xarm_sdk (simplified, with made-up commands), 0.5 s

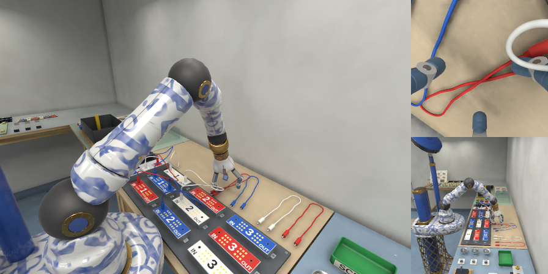R 598 89 29, 27 -4 -96, -32 94 -13, 80, tips 0 -49 147, 41 22 146, -42 25 146. Base. Camera 42 -385 538, 62 69 -37, 75 -66 1
arm.set_servo_cartesian([597.9, 89.2, 29.4, -172.6, 13.7, -159.6])
arm.set_gripper_position(480)
arm.move_thumb(0.0, -48.7, 146.7)
arm.move_index(41.2, 22.4, 146.5)
arm.move_middle(-42.1, 24.5, 146.3)
base.move(0.0, 0.0, 0.0)

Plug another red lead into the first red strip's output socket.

arm.set_servo_cartesian([593.6, 102.1, 28.6, -172.6, 13.8, -159.7])
arm.set_gripper_position(501)
arm.move_thumb(0.0, -48.2, 146.2)
arm.move_index(43.7, 26.2, 146.7)
arm.move_middle(-42.3, 24.8, 146.3)
